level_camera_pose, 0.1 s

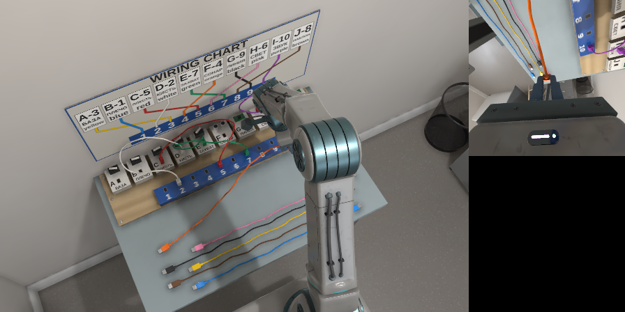R 171 1134 575, 35 93 -10, -12 15 98, 14. Base. Camera 1358, 1 90 43, 100 -1 0
R543784394535593490488515598014 B500500500

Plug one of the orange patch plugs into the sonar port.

R530782403517598490481513597000
